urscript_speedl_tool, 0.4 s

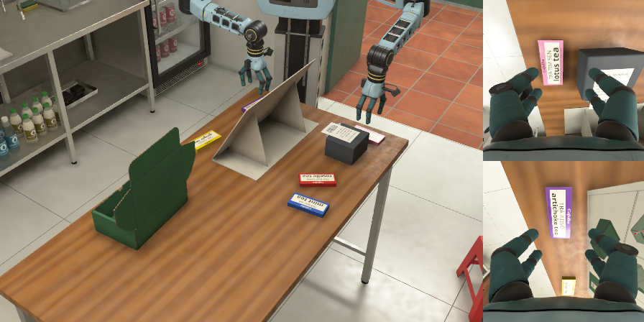R 48 1089 1891, 0 100 0, 72 0 -70, 71, tips 19 -44 131, 19 44 131, -19 44 131, -19 -44 131. L 449 1088 1685, -4 100 -5, -62 -7 -78, 72, tips 19 44 131, 19 -44 131, -19 -43 131, -19 44 131. Base. Camera 1984, 0 61 79, 100 0 0

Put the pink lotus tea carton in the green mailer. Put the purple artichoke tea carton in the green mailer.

speedl(in_tool([0.047, -0.028, 0.143, 0.00, 0.00, 0.00]), a=5) # right
rq_move(91) # right
set_thumb([0.000, 0.000, 0.000]) # right
set_index([0.000, 0.000, 0.000]) # right
set_middle([0.000, 0.000, 0.000]) # right
set_ring([0.000, 0.000, 0.000]) # right
speedl(in_tool([-0.018, -0.058, 0.142, 0.17, -0.01, 0.00]), a=5) # left
rq_move(90) # left
set_thumb([0.000, 0.000, 0.000]) # left
set_index([0.000, 0.000, 0.000]) # left
set_middle([0.000, 0.000, 0.000]) # left
set_ring([0.000, 0.000, 0.000]) # left
set_base([0.000, -0.001, 0.002])
